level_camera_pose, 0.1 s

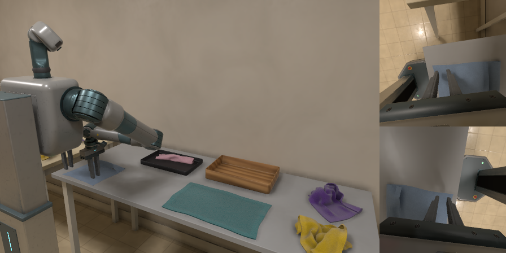R -518 686 1374, 2 100 3, -51 3 -86, 25. L -714 687 1486, 2 100 3, 49 -3 87, 25. Base. Camera 1532, 0 28 96, 100 -1 0
R370671593502600503449503414025 L322672622502600503549497587025 B500500500

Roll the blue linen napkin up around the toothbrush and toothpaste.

R369672591500600500448500414025 L320672619500600500548500588025
